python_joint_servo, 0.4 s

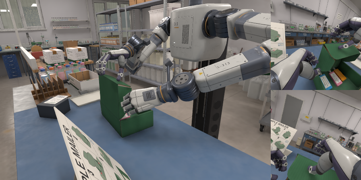R joints 45 7 -56 108 -2 -71 62, 576 117 257, 44 40 -80, 85 11 51, 59, tips 16 6 124, 21 80 126, 4 80 125, -13 80 122, -27 83 109. L joints 69 74 -98 110 10 2 119, 530 215 157, 11 -77 -63, -98 0 -18, 16, tips 15 -33 123, 21 -63 125, 4 -65 125, -12 -66 122, -27 -67 109. Torso joints 777. Base. Camera 743 761 428, -37 -86 -35, -91 41 -5
right.servo_j([0.789, 0.122, -0.971, 1.888, -0.033, -1.231, 1.085])
right.gripper.move(0.059)
right.move_thumb(0.016, 0.006, 0.124)
right.move_index(0.021, 0.080, 0.126)
right.move_middle(0.004, 0.080, 0.125)
right.move_ring(-0.013, 0.080, 0.122)
right.move_little(-0.027, 0.083, 0.109)
left.servo_j([1.210, 1.293, -1.717, 1.926, 0.171, 0.033, 2.073])
left.gripper.move(0.016)
left.move_thumb(0.015, -0.033, 0.123)
left.move_index(0.021, -0.063, 0.125)
left.move_middle(0.004, -0.065, 0.125)
left.move_ring(-0.012, -0.066, 0.122)
left.move_little(-0.027, -0.067, 0.109)
torso.move(0.777)
base.move(0.000, 0.000, 0.000)

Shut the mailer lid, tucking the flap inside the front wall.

right.servo_j([0.785, 0.124, -0.959, 1.879, -0.005, -1.213, 1.087])
right.gripper.move(0.066)
right.move_thumb(0.015, 0.003, 0.124)
right.move_index(0.021, 0.084, 0.126)
right.move_middle(0.004, 0.084, 0.125)
right.move_ring(-0.013, 0.085, 0.122)
right.move_little(-0.027, 0.086, 0.109)
left.servo_j([0.539, 1.306, -1.056, 1.987, 0.105, 0.042, 1.787])
left.gripper.move(0.021)
left.move_thumb(0.015, -0.029, 0.124)
left.move_index(0.021, -0.065, 0.125)
